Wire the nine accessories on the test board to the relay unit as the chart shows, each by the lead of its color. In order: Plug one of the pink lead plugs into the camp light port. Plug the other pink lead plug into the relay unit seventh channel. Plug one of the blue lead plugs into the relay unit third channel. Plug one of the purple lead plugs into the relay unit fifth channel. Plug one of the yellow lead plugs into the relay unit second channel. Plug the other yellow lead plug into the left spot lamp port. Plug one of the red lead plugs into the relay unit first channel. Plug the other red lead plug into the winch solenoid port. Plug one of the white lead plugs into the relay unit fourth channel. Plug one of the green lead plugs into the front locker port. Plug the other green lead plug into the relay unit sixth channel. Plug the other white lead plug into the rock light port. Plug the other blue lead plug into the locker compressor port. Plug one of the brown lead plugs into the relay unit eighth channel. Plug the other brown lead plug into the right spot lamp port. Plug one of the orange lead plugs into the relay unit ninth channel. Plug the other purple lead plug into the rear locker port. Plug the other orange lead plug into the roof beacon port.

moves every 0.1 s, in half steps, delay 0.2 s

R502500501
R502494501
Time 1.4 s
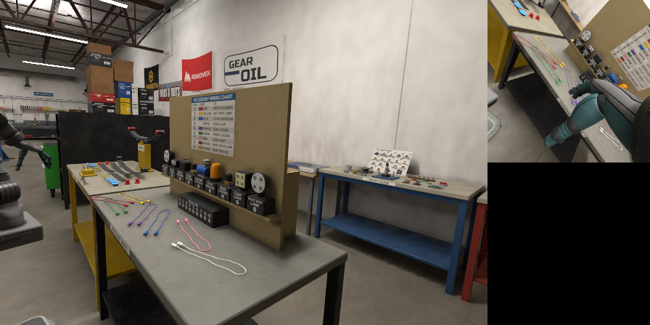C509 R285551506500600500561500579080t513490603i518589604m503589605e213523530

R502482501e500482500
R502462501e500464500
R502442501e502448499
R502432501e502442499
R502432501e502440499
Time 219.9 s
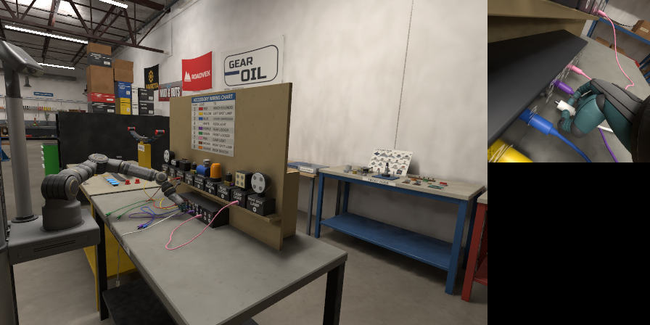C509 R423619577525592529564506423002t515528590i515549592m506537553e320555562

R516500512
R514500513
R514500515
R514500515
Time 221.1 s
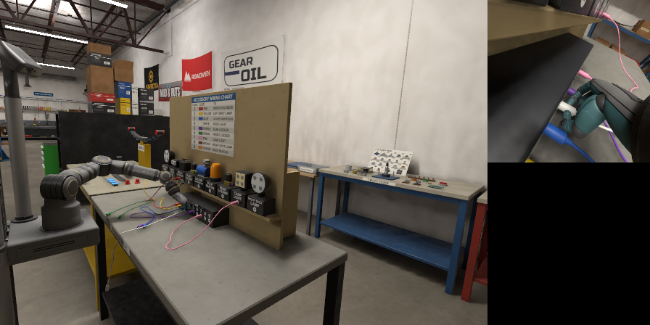C509 R427619580525592529563507423002t512528590i515550592m506537553e324557562

R504502507
R501502504t504512494i503487493
Rt501504498i501495498
Rt500499500i500501500
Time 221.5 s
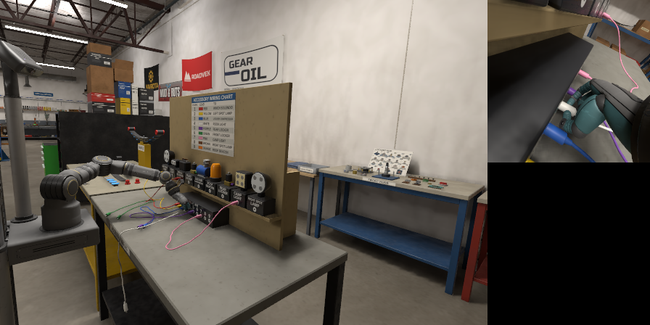C509 R427619580526592529563507423002t512529590i515550592m506537553e324557562

R501502504t500498500
Rt500498500i500502500
Rt500497501i500502500
Rt500495502i500503500
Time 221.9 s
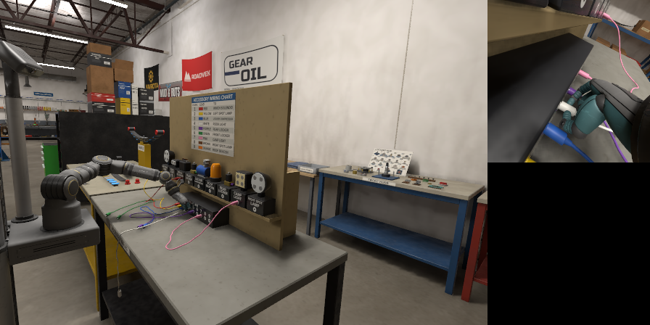C509 R427619581526592529564507423004t512528589i515551592m506537553e324557562

Rt500494501i500504500
Rt500493501i499504500
Rt500493500
Ri499504501
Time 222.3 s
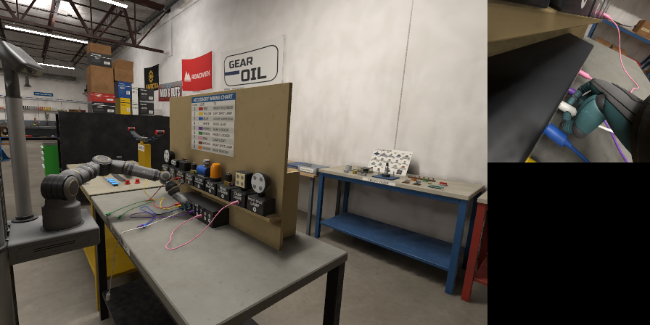C509 R427619581526592529564506423005t511527590i515552591m506537553e324557562

Rt501493501
Rt501492501i499505501
Rt501492502
Ri499505502
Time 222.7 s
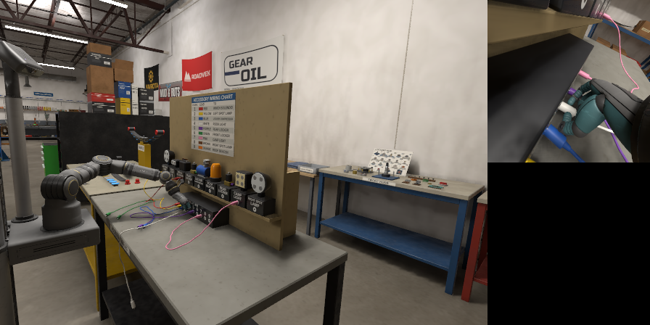C509 R427619581526592529564506423007t511526588i515553591m506537553e324557562

Rt502492502i499506502
hold
hold
R501504502500502500500
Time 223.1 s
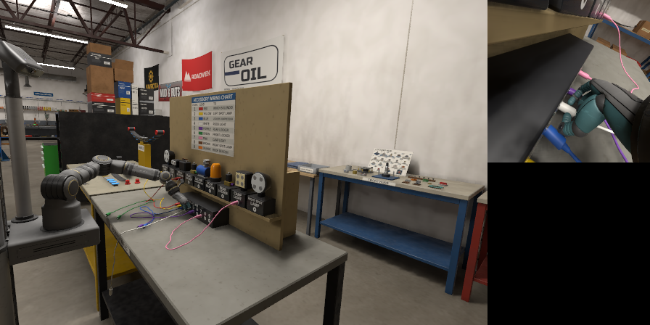C509 R427618580526592529564506423008t511524589i515554591m506537553e324557562

Rt502492501
hold
Ri499506502
R499504504
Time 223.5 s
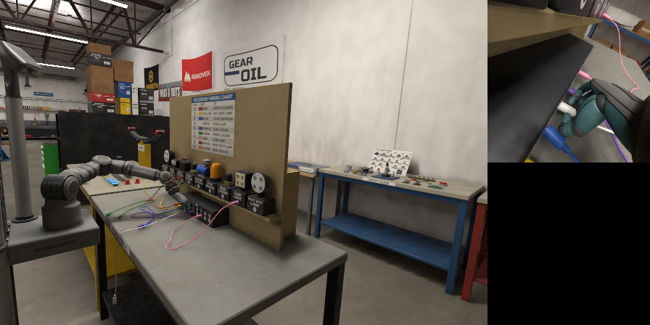C509 R427618580526592529564506423009t511524588i515554591m506537553e324557562

hold
Rt502491501
Rt502490501
hold
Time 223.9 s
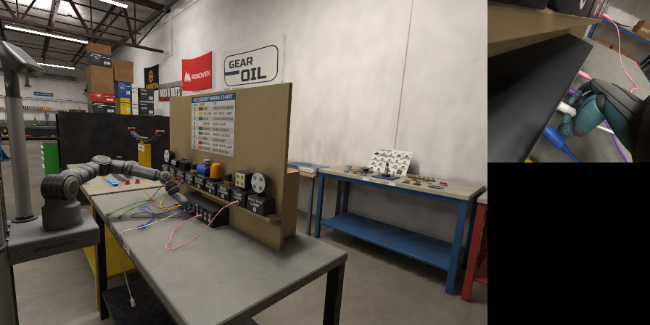C509 R427618580526592529564506423009t511524588i515554592m506537553e324557562

Rt503491501
Rt502492500
Rt503492500
hold
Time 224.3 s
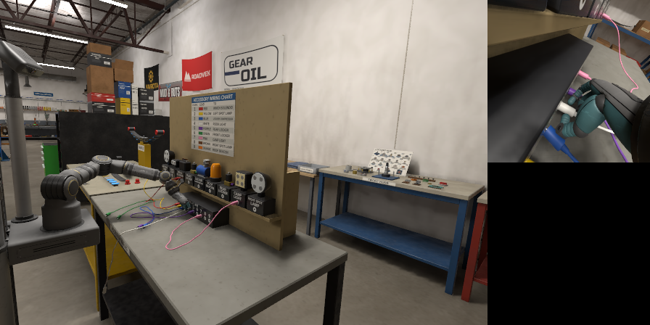C509 R427618580526592529564506423012t513521588i514555592m506537553e324557562

Rt501496500i499502500
hold
Ri500501500
Ri499500500
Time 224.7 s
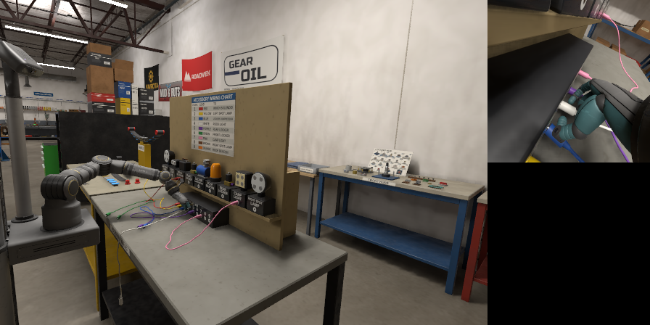C509 R427618581526592529564507423020t515515589i514558593m506537553e324557562

Rt499498499i500499500
Rt499498500
hold
Rt498498500
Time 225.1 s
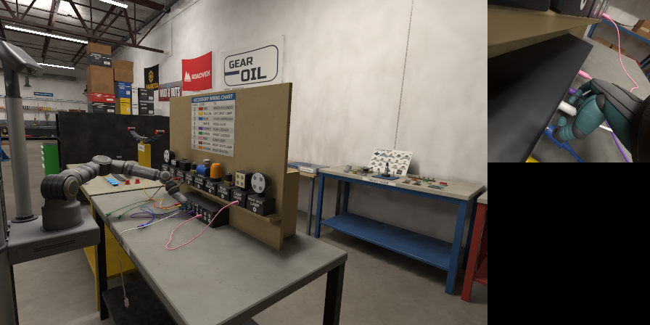C509 R427618581526592529563507423020t515514589i514557592m506537553e324557562

Ri500499500
Rt499499499
hold
Rt500498500
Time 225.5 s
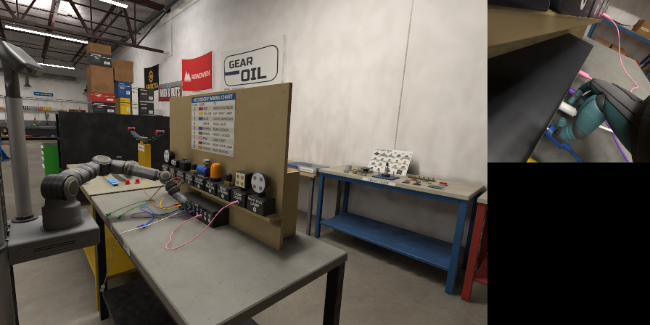C509 R427618581526592529563507423020t514514590i514555592m506537553e324557562

Rt500499500
Rt500498500
Rt500499499
hold
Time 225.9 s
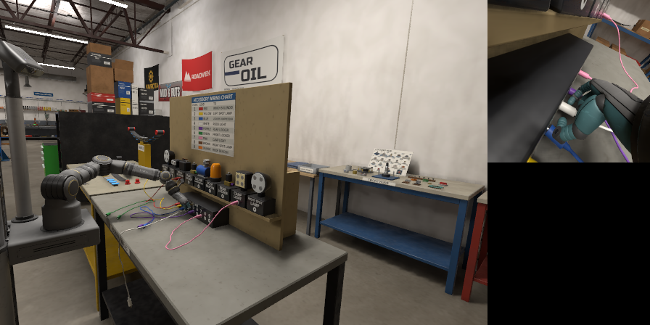C509 R427618581526592529563507423019t514514590i515554592m506537553e324557562

Rt501499499
Rt501498500i500501500
Rt501499499
Ri500501499
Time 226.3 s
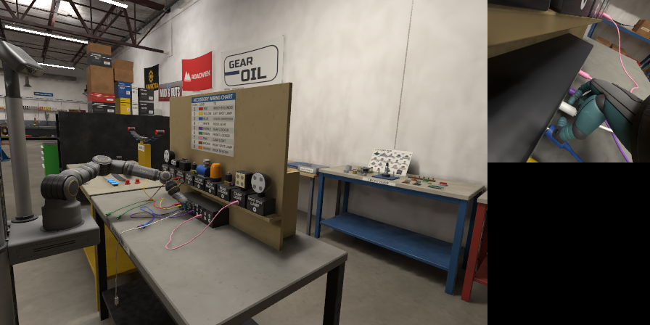C509 R427618581526592529563507423019t515514590i514554592m506537553e324557562

Rt501498500
Rt501498500
hold
Rt501498500i500501501
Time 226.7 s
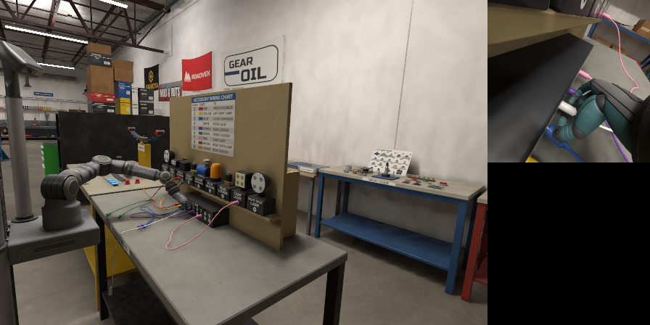C509 R427618581526592529564507423019t515514589i515555591m506537553e324557562

Rt501499499
hold
hold
hold
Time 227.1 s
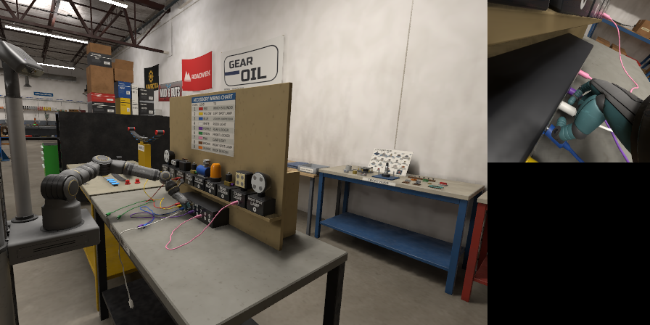C509 R427618581526592529564507423019t516514590i515555591m506537553e324557562

Rt500498500
Ri499500501
hold
hold
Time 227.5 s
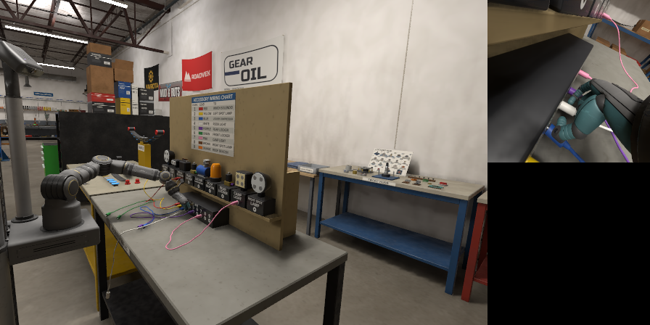C509 R427618581526592529564507423019t516514590i515555592m506537553e324557562

hold
hold
hold
Ri500501500
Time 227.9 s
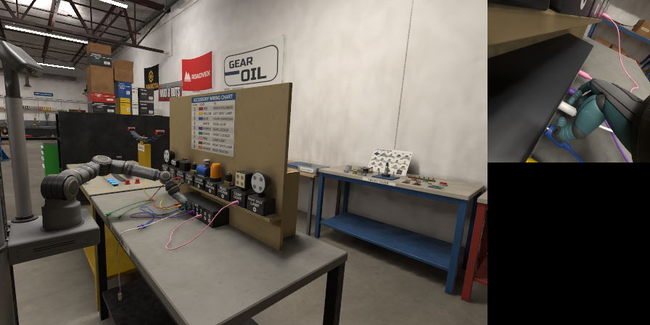C509 R427618581526592529563507423019t515514590i514554592m506537553e324557562

Ri500501499
hold
hold
hold
